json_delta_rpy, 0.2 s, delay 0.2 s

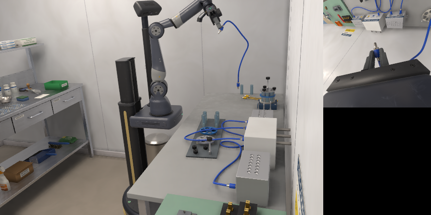R 470 -21 571, 47 -54 -70, 6 81 -58, 16. Base. Camera 769 -1723 692, -36 88 -31, 93 35 -9

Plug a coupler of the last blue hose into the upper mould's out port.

{"arm": {"position": {"x": 3.4, "y": -33.2, "z": 4.9}, "rotation": {"roll": 0.6, "pitch": -1.8, "yaw": -5.8}, "grip": 0.00}}
